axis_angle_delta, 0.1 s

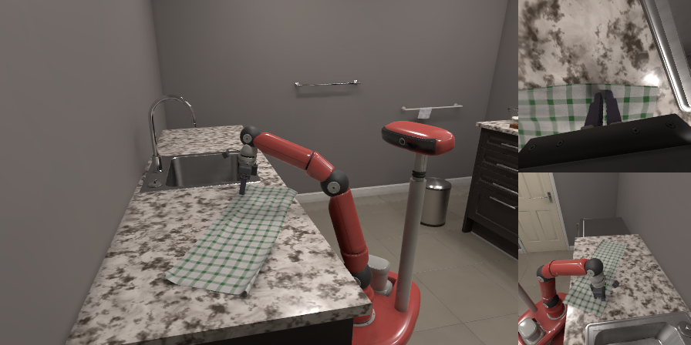R 191 -429 926, 6 -18 -98, -85 -52 5, 8. Camera 1134 317 1415, -77 -54 -33, -57 82 -3

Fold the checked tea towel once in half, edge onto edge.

position: 1.6 -3.0 -0.2; rotation: -0.55 -0.01 0.83 5.4; gripper: 0.9
